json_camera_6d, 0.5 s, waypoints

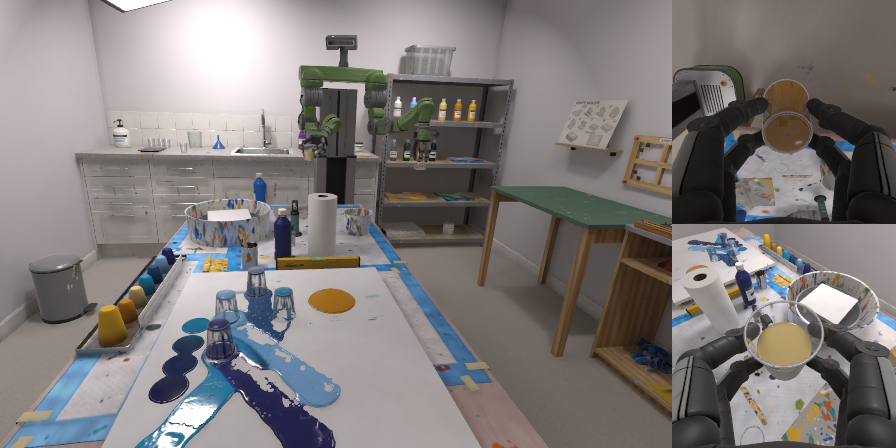R -126 -344 1745, -43 70 -58, -88 -18 44, 45, tips 18 -30 146, 18 31 146, -18 29 146, -18 -29 146. L 436 -339 1888, -3 95 31, 20 31 -93, 36, tips 19 29 146, 18 -23 146, -18 -20 146, -18 26 146. Base. Camera 559, 3 -95 -31
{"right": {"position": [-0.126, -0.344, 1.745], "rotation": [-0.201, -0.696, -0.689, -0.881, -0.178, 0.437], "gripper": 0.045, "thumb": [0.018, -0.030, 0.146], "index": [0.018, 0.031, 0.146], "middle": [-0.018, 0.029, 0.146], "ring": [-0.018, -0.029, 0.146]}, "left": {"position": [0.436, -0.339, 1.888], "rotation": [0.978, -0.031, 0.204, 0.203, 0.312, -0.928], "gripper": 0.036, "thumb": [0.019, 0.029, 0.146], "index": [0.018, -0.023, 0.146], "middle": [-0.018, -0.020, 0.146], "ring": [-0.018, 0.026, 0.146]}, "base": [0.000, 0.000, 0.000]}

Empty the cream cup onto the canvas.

{"right": {"position": [-0.126, -0.344, 1.744], "rotation": [-0.201, -0.696, -0.690, -0.882, -0.178, 0.437], "gripper": 0.030, "thumb": [0.018, -0.022, 0.144], "index": [0.018, 0.016, 0.143], "middle": [-0.018, 0.017, 0.143], "ring": [-0.018, -0.017, 0.143]}, "left": {"position": [0.436, -0.338, 1.888], "rotation": [0.978, -0.031, 0.204, 0.203, 0.312, -0.928], "gripper": 0.020, "thumb": [0.018, 0.023, 0.145], "index": [0.017, -0.014, 0.143], "middle": [-0.019, -0.014, 0.144], "ring": [-0.019, 0.017, 0.144]}, "base": [-0.035, -0.137, 0.048]}
